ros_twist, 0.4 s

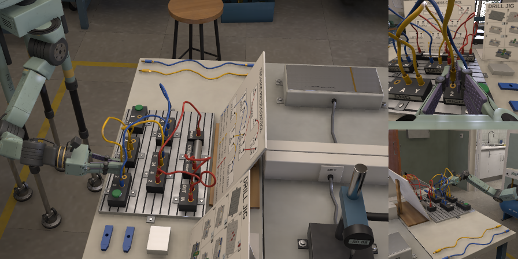R 825 -227 101, 75 62 -21, 64 -77 -1, 12. Base. Camera 1672 -865 1199, -48 56 -68, 77 64 -2

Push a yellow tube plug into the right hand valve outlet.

twist: {linear: {x: 0.003, y: 0.001, z: -0.002}, angular: {x: 0.00, y: 0.00, z: 0.00}}
gripper: {position: 0.000}
cmd_vel: {linear: {x: 0.000, y: 0.000}, angular: {z: 0.000}}
